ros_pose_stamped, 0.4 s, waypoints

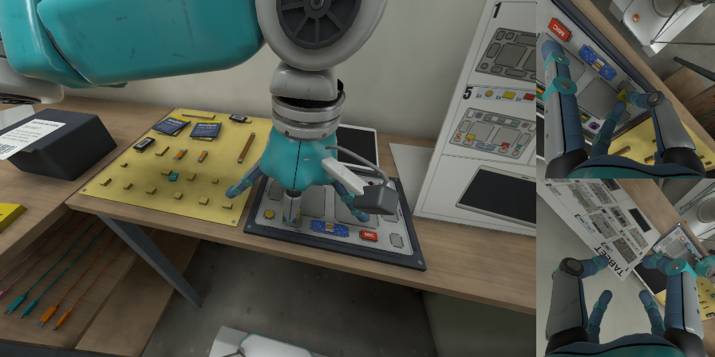R 441 -182 382, 10 -26 -96, 1 97 -26, 60, tips 0 -37 123, 36 0 123, 0 36 123, -36 0 123. L 324 22 35, 0 -1 -100, -100 0 0, 4, tips 0 9 122, 89 0 114, 0 -8 122, -88 0 115. Base. Head 13 46. Camera 155 18 258, 68 16 -72, 22 -97 0
right_pose: {position: {x: 0.4413, y: -0.1820, z: 0.3817}, orientation: {x: 0.001, y: 0.990, z: -0.129, w: 0.052}}
right_gripper: {position: 0.0599}
right_thumb: {thumb_x: 0.0000, thumb_y: -0.0368, thumb_z: 0.1230}
right_index: {index_x: 0.0364, index_y: 0.0000, index_z: 0.1227}
right_middle: {middle_x: 0.0000, middle_y: 0.0364, middle_z: 0.1227}
right_ring: {ring_x: -0.0364, ring_y: 0.0000, ring_z: 0.1227}
left_pose: {position: {x: 0.3238, y: 0.0222, z: 0.0352}, orientation: {x: 0.707, y: -0.707, z: 0.003, w: 0.001}}
left_gripper: {position: 0.0038}
left_thumb: {thumb_x: 0.0000, thumb_y: 0.0091, thumb_z: 0.1223}
left_index: {index_x: 0.0894, index_y: 0.0000, index_z: 0.1144}
left_middle: {middle_x: 0.0000, middle_y: -0.0081, middle_z: 0.1219}
left_ring: {ring_x: -0.0880, ring_y: 0.0000, ring_z: 0.1153}
base: {forward: 0.0000, left: 0.0000, turn_left: 0.000}
head: {pan: 0.227, tilt: 0.797}

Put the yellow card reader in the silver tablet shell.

right_pose: {position: {x: 0.4415, y: -0.1816, z: 0.3817}, orientation: {x: 0.001, y: 0.990, z: -0.130, w: 0.052}}
right_gripper: {position: 0.0597}
right_thumb: {thumb_x: 0.0000, thumb_y: -0.0364, thumb_z: 0.1226}
right_index: {index_x: 0.0368, index_y: 0.0000, index_z: 0.1228}
right_middle: {middle_x: 0.0000, middle_y: 0.0368, middle_z: 0.1228}
right_ring: {ring_x: -0.0368, ring_y: 0.0000, ring_z: 0.1228}
left_pose: {position: {x: 0.3198, y: 0.0186, z: 0.0258}, orientation: {x: 0.704, y: -0.710, z: 0.003, w: 0.001}}
left_gripper: {position: 0.0031}
left_thumb: {thumb_x: 0.0000, thumb_y: 0.0088, thumb_z: 0.1221}
left_index: {index_x: 0.0918, index_y: 0.0000, index_z: 0.1123}
left_middle: {middle_x: 0.0000, middle_y: -0.0071, middle_z: 0.1214}
left_ring: {ring_x: -0.0915, ring_y: 0.0000, ring_z: 0.1117}
head: {pan: 0.224, tilt: 0.795}
